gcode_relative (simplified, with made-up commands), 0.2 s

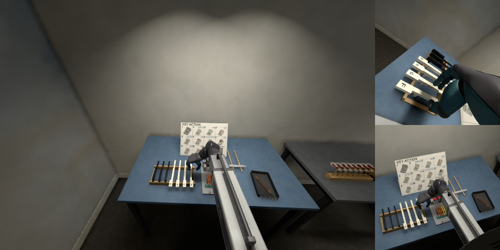R 604 147 134, 0 -1 -100, 15 99 -1, 35, tips 15 22 122, 24 72 123, 6 73 123, -8 31 78, -18 32 70. Base. Camera 42 174 872, 83 2 -56, 3 -100 0

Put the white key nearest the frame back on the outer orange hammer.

G91 G1 X-5.5 Y10.3 Z-13.1 A0.3 B-0.4 C5.5 S34.7
